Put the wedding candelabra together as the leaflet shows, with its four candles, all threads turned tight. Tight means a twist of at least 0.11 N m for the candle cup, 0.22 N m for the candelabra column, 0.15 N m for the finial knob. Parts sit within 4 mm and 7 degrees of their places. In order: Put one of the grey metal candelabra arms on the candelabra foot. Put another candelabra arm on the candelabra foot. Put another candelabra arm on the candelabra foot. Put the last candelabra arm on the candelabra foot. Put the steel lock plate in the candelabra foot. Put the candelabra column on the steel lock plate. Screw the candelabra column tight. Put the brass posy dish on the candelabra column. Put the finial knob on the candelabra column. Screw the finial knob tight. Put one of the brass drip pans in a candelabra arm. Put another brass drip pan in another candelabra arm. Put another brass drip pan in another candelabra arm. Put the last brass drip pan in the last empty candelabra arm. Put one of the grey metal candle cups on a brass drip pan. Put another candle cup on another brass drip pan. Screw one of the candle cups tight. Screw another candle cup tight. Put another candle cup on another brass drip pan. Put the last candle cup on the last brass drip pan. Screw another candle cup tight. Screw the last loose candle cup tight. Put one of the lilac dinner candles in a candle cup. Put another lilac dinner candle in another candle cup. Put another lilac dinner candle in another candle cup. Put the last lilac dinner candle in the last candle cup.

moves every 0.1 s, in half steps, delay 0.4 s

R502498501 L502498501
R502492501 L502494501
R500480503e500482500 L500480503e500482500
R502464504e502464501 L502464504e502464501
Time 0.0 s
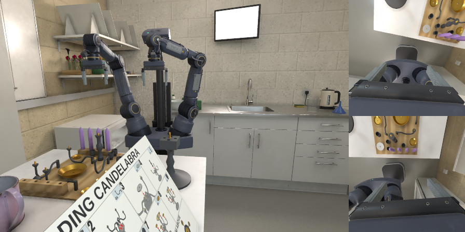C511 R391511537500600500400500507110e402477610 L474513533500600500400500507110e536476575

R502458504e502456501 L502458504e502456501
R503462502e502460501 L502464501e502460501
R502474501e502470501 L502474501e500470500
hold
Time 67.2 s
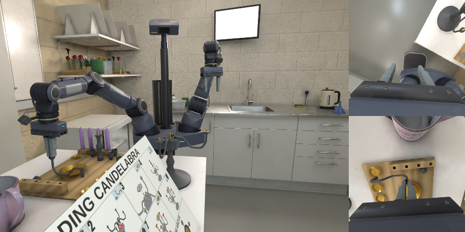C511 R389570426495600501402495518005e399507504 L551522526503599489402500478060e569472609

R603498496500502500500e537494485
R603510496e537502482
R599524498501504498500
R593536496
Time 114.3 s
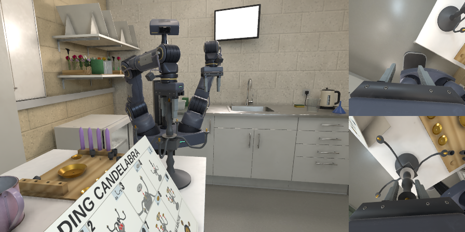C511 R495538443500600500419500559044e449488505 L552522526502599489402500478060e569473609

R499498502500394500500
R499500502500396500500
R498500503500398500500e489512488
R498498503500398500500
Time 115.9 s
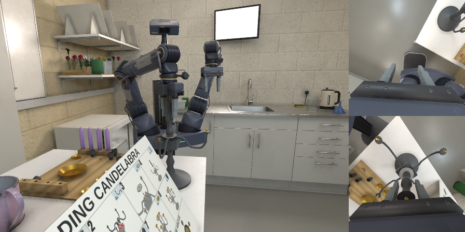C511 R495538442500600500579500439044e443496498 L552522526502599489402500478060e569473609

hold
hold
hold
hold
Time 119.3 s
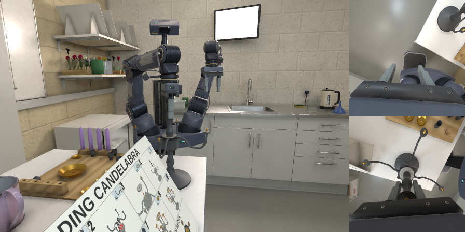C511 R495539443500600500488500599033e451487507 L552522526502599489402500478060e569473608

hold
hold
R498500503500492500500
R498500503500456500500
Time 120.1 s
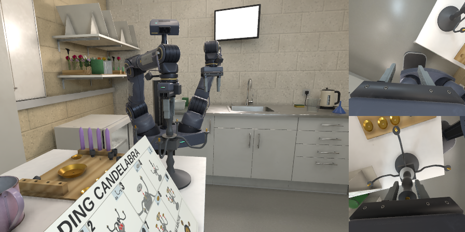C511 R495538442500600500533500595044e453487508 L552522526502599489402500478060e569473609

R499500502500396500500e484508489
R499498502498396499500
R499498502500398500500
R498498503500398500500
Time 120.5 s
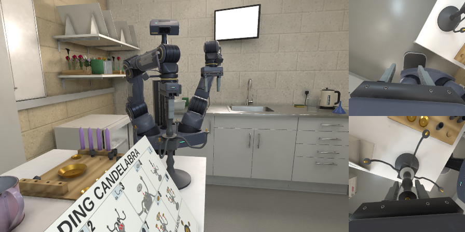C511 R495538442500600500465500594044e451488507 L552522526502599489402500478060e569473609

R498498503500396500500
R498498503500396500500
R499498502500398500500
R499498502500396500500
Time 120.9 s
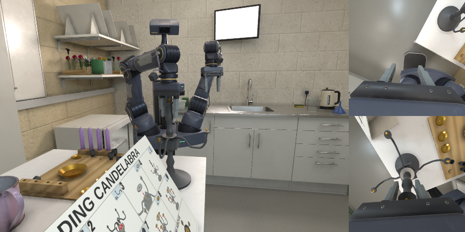C511 R495538442500600500410500543044e448489505 L552522526502599489402500478060e569472609

R499500502500396500500
R499500502500396500500e491514489
R499498502500396500500
R499498502500396500500
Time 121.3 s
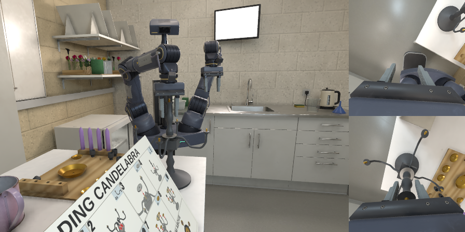C511 R495538443500600500406500467044e446490503 L552522526502599489402500478060e569472609

R499498502498398499500
R498500503498396499500
R498500503499398502500
R499498502499396502500e496514488
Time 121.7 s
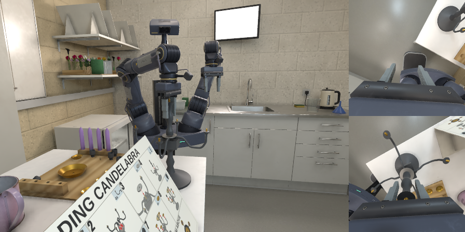C511 R495538442500600500457500410044e445493501 L552522526502599489402500478060e569473609

R499498502500396500500
R499500502500396500500
R499498502500406500500
R499498504500438500500
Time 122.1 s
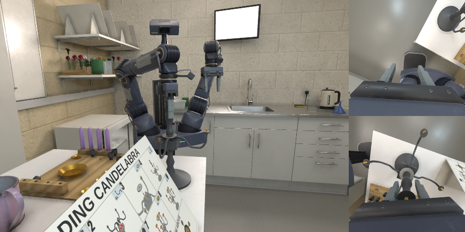C511 R495538442500600500532500405044e443494500 L552522526502599489402500478060e569473609

R498498503500478500500
hold
R499498502500500500481
hold
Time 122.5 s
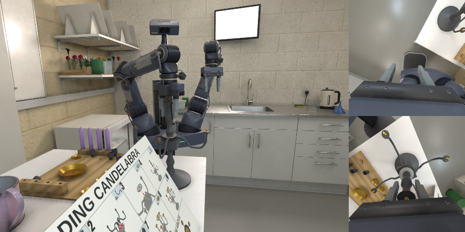C511 R495538442500600500588500453044e442496498 L552522526502599489402500478060e569473609

hold
hold
hold
hold
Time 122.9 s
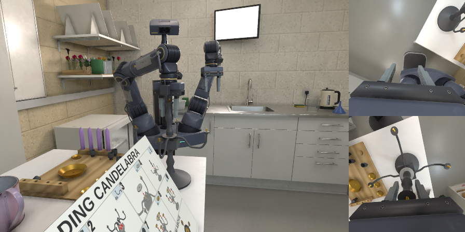C511 R495538442500600500593500462044e442496498 L552522526502599489402500478060e569473609

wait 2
R500500503498544499500
R500500503498588499500
R500500503498602499500
R500498503498602499500e503496502
R502498501500602500500
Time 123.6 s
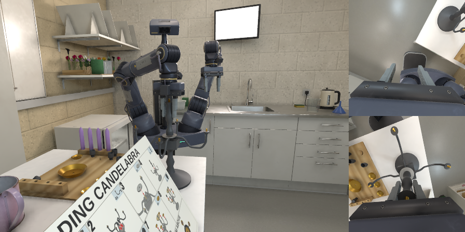C511 R495538442500600500593500462033e442496498 L552522526502599489402500478060e569473609

R502498501500604500500
R502498501500606500500
R500498500500604500500
R500498500500604500500
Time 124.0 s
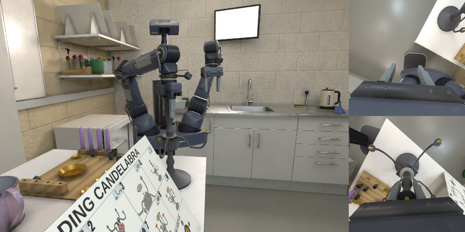C511 R495538443500600500546500411033e443495499 L552522526502599489402500478060e569473609

R500498500500604500500
R501498498500604500500
R501498498500606500500
R500498497500602500500e509498501
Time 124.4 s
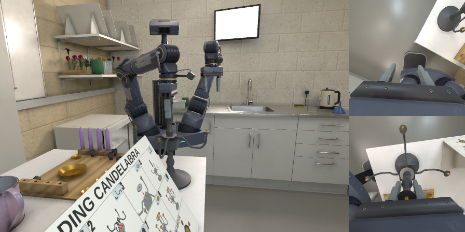C511 R495538443500600500470500404033e444493501 L551522526502599489402500478060e569473608

R500498497502606501500
R498498499502604501500
R498498499500604500500
R498498499500604500500
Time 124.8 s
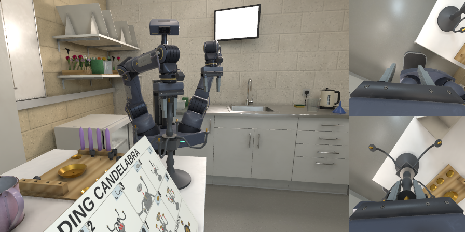C511 R495538443500600500412500452033e446490503 L552522526502599489402500478060e569473608

R497498498500604500500
R497498498500604500500
R497498498500604500500
R497498498500602500500e509498501
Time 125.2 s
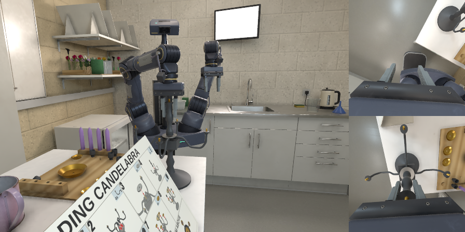C511 R495538443500600500404500529033e448489505 L552522526502599489402500478060e569473608

R496498499500604500500
R496498499500606500500
R496498499500596500511
R497498500500560500500
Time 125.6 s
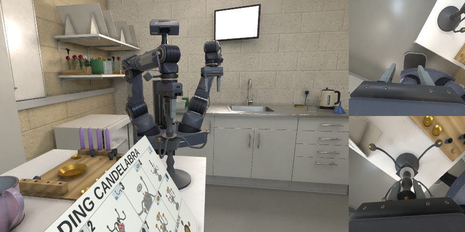C511 R495538443500600500452500588033e450487507 L552522526502599489402500478060e569473608

hold
hold
hold
hold
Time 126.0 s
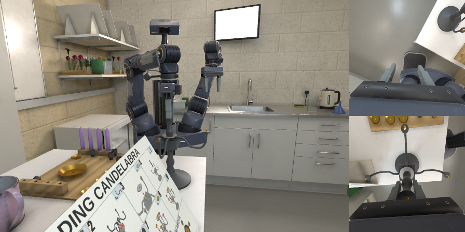C511 R495538443500600500525500597033e452486508 L552522526502599489402500478060e569473608

R498498503500492500500
R498498503500456500500
R498498503500418500500
R499498502500400500500
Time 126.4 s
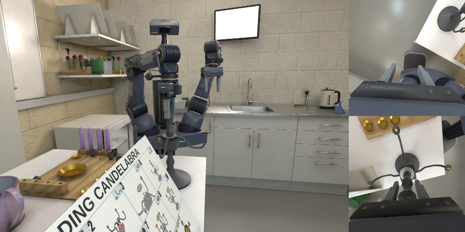C511 R495538442500600500534500594044e453486508 L552522526502599489402500478060e569473609

R499498502500396500500
R497500500500398500500e485512487
R498500503500396500500
R498498503500398500500
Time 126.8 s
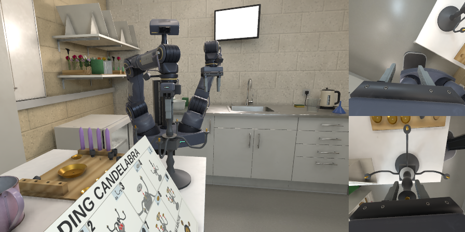C511 R495538443500600500504500600044e452487508 L552522526502599489402500478060e569473609

R499498502500398500500
R499498502500396500500
R499498502500398500500
R498498503500398500500
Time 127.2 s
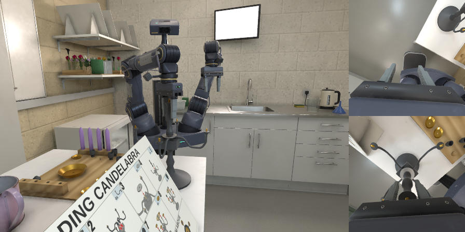C511 R495538442500600500432500573044e449488506 L552522526502599489402500478060e569473609

R499500502500396500500
R499500502500396500500
R499498502500398500500e491512489
R498498503500396500500
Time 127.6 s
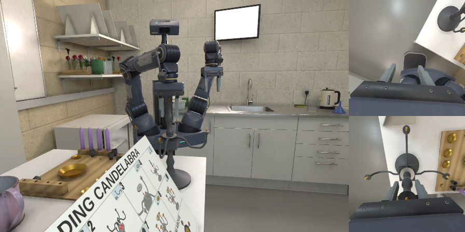C511 R495538442500600500400500505044e447490504 L552522526502599489402500478060e569473609

R498500503500396500500
R499500502500398500500
R499498502498396499500
R500498503498396499500
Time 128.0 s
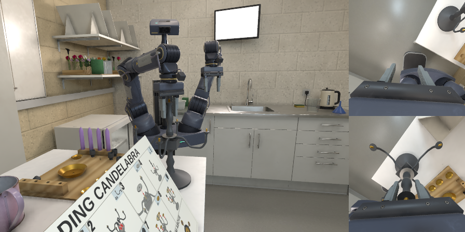C511 R495538442500600500425500434044e446491502 L552522526502599489402500478060e569473609

R498498503499394502500e492514490
R499498502499398502500
R499500502500398500500
R499500502500396500500
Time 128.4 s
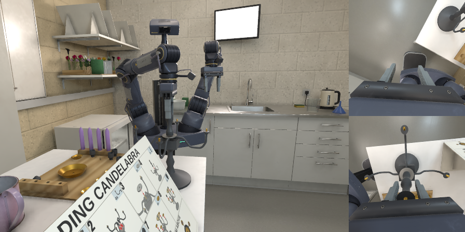C511 R495538442500600500493500400044e444493501 L552522526502599489402500478060e569473609

R498498503500402500500
R499498504500440500500
R499498502500480500500
hold
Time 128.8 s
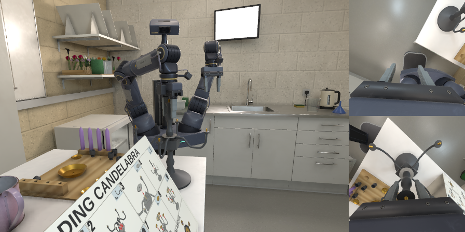C511 R495538442500600500565500424044e443495499 L552522526502599489402500478060e569473609

R499498502500500500481
hold
hold
hold
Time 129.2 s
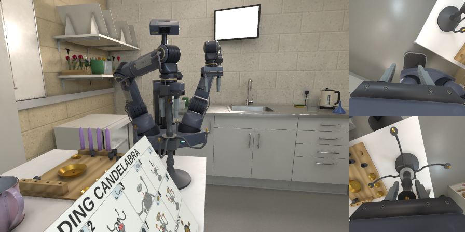C511 R495538442500600500592500462044e442496498 L552522526502599489402500478060e569473609

hold
hold
hold
hold
R500500503498544499500
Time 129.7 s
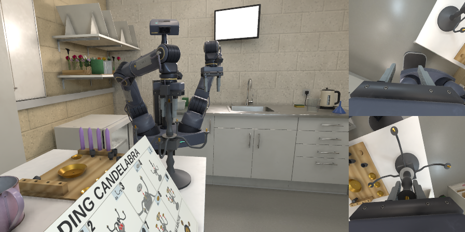C511 R495538442500600500592500462033e442496498 L552522526502599489402500478060e569473609

R500500503498586499500
R500498503498604499500
R500498503498602499500e503496502
R502498501498606499500
R502498501498604499500
R502498501500602500500
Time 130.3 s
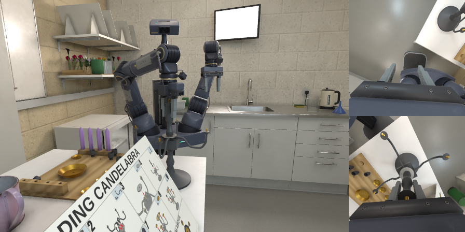C511 R495538442500600500576500435033e443495499 L552522526502599489402500478060e569473609

R500498500500602500500
R500498500500604500500
R501498498500604500500
R501498498500604500500
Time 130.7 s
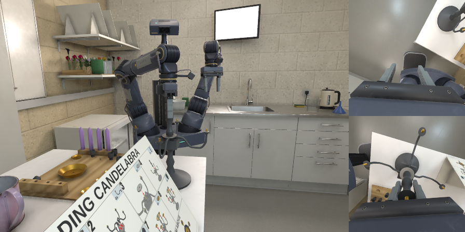C511 R495538443500600500508500400033e443494500 L551522526502599489402500478060e569473609

R501498498500604500500
R500498497502604501500e509498501
R500498497502604501500
R498498499500602500500
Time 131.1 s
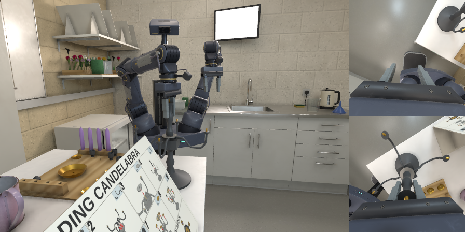C511 R495538443500600500436500423033e445492502 L552522526502599489402500478060e569473608

R498498499500604500500
R498498499500602500500
R498498499500602500500
R497498498500604500500
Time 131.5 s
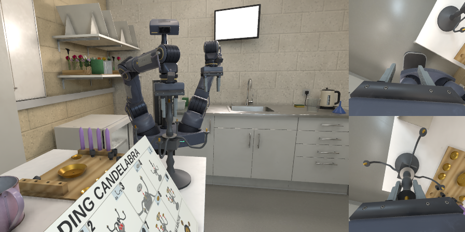C511 R495538443500600500401500490033e447490504 L552522526502599489402500478060e569472608

R497498498500604500500
R497498498500604500500e509502501
R496498499501604498500
R496498499501604498500
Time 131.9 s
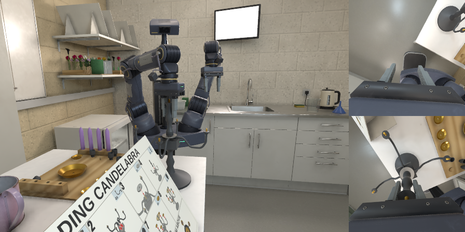C511 R495538443500600500422500562033e449488506 L552522526502599489402500478060e569472608

R496498499500596500511
R496498499500560500500
R496498502500522500500
hold
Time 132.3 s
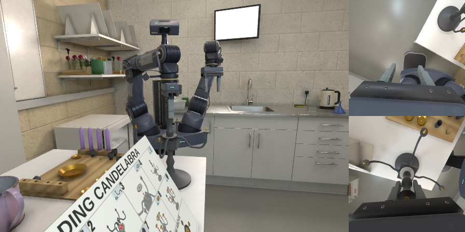C511 R495538443500600500488500599033e451487507 L552522526502599489402500478060e569473608

hold
hold
R499498502500492500500
R499498502500458500500
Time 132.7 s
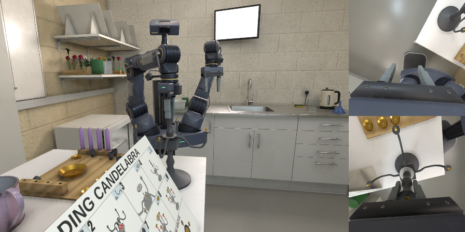C511 R495538443500600500534500594033e453486508 L552522526502599489402500478060e569473608

R499498502500420500500
R498498503500402500500
R498500503500398500500
R499500502500396500500
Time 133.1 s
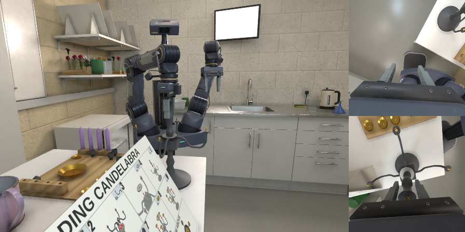C511 R495538442500600500532500595044e452486508 L552522526502599489402500478060e569473609

R499498502500400500500
R497498500500400500500e488510486
R499498502500400500500
R499500502500400500500
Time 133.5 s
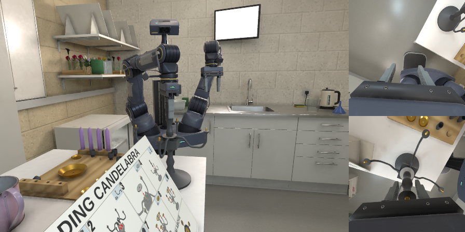C511 R495538443500600500466500594044e451487507 L552522526502599489402500478060e569473609

R498498503500398500500
R498498503500398500500
R499498502500404500500
R500500503500440500500
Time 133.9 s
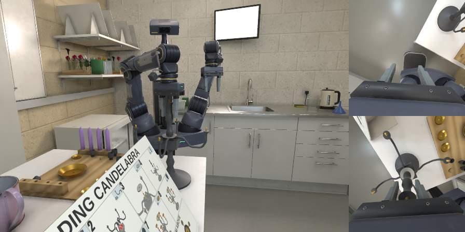C511 R495538442500600500410500545044e448489505 L552522526502599489402500478060e569472609

R499500502500478500500
hold
R498498503500500500481
hold
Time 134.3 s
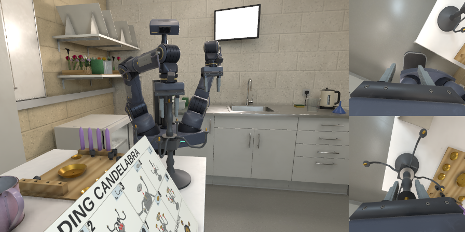C511 R495538442500600500404500472044e447490503 L552522526502599489402500478060e569473609

hold
hold
hold
hold
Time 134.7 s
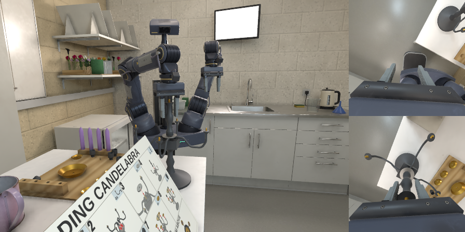C511 R495538442500600500407500462044e447491503 L552522526502599489402500478060e569473609

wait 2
R499498502500546500490
R499498502500590500500e505498503
R499498502500606500500
R499498502500604500500
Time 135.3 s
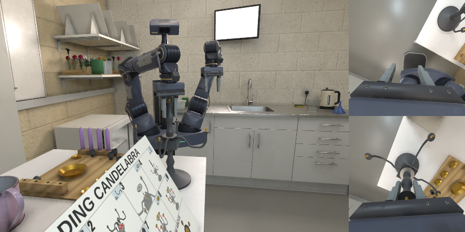C511 R495538443500600500407500462033e447490503 L552522526502599489402500478060e569473609

R499498502500590500500
R499498502499580502500
R499498502499572502500
R499498502500572500500
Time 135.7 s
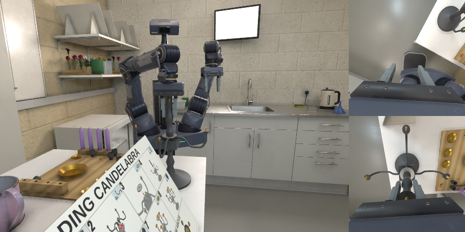C511 R495538443500600500403500524033e447490504 L552522526502599489402500478060e569473609

R499498502500572500500
R499498502500568500500
R499498502500544500500
hold
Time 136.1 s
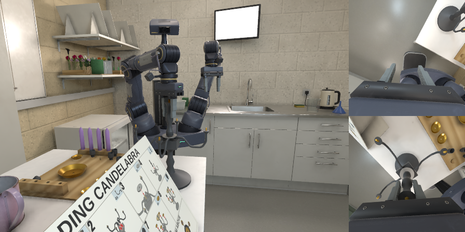C511 R495538443500600500432500574033e449488506 L552522526502599489402500478060e569472609

hold
hold
R502498501500502500515
hold
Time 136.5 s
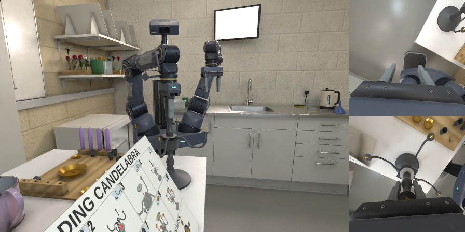C511 R495538443500600500465500594033e450487507 L552522526502599489402500478060e569472609

hold
hold
hold
hold
R498492503
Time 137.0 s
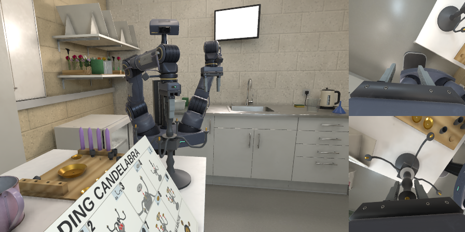C511 R495538442500600500465500594047e451487507 L552522526502599489402500478060e569472609

R498480503
R498466503
R498454503
R499444502
R499440502
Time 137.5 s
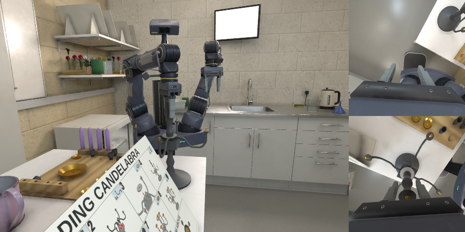C511 R495537442500600500466500594048e451487507 L552522526502599489402500478060e569473609

R493448503
R485458507
R467474509498500499467
R442496513494498498500e428462530
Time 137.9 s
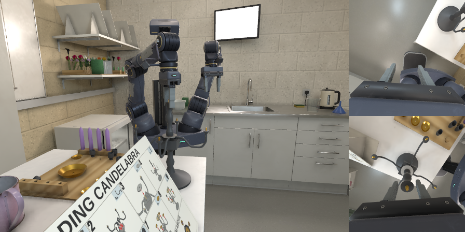C511 R495527442500600500466500594048e454488507 L552522526502599489402500478060e569473609

R420514520488496496500e397448550
R410524525486494495500e395450566
R403530527487494494500
R405532524487494494500
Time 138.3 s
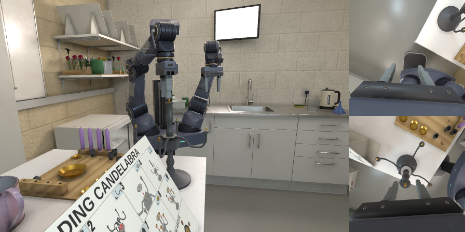C511 R490520443501600499465501594047e455488507 L552522526502599489402500478060e569473609

R402532525486494492500
R404530526486494492500
R401532526486494495500
R405532524486494495500
